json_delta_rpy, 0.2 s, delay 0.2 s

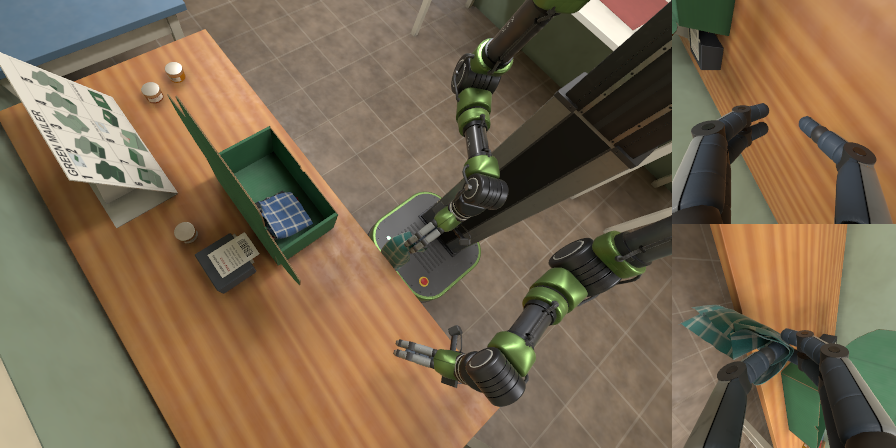R 382 -42 127, 79 -1 -61, 61 0 79, 0, tips 0 -6 147, 12 5 148, -12 5 148. L 579 149 132, 38 -55 -74, -43 61 -67, 33, tips 0 25 145, 12 -25 147, -12 -25 147. Base. Camera 765 -51 934, -28 -19 -94, -79 60 12

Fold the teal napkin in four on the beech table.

{"right": {"position": {"x": 9.1, "y": 0.5, "z": -12.0}, "rotation": {"roll": 0.1, "pitch": 1.4, "yaw": 0.2}}}
